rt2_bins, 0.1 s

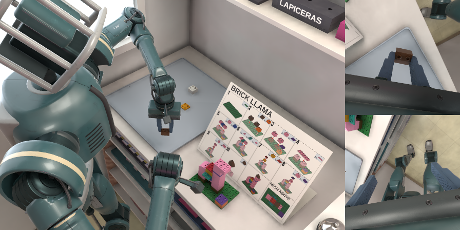R 298 -77 214, -7 26 -96, -5 -96 -26, 110. L 283 261 120, 0 1 -100, -100 8 0, 30. Base. Camera 347 -661 1120, -3 70 -71, 100 3 -1

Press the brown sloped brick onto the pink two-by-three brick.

0 128 128 128 128 128 128 0 132 124 130 128 128 114 254 128 128 128
